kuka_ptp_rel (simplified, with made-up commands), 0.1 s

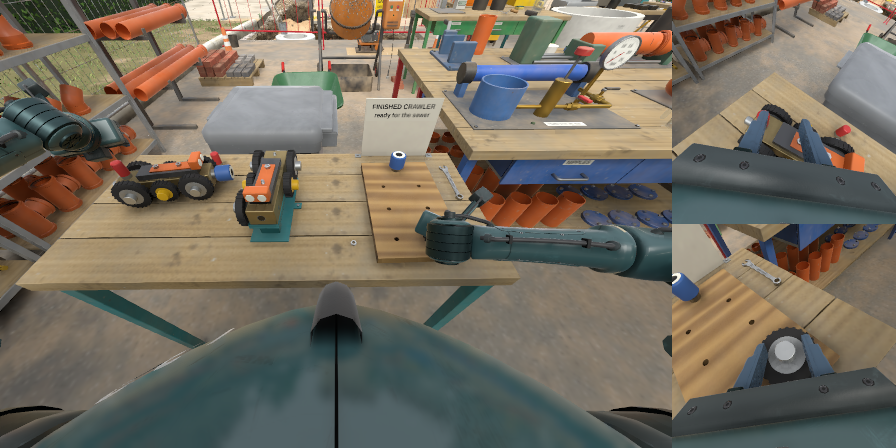R joints 67 52 -94 130 18 -103 -68, 443 -261 884, 64 -43 -64, -56 -83 0, 48. L joints 70 72 -68 88 40 -56 -122, 601 545 1005, 71 41 -58, 50 -87 -1, 44. Torso joints 373. Base. Head 0 50. Camera 106 0 1296, 64 0 -77, 0 -100 0

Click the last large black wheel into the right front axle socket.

R: PTP_REL {A1 -0.02, A2 0.02, A3 -0.02, A4 -0.02, A5 -0.05, A6 0.02, A7 0.02}
R: GRIP(8.3)
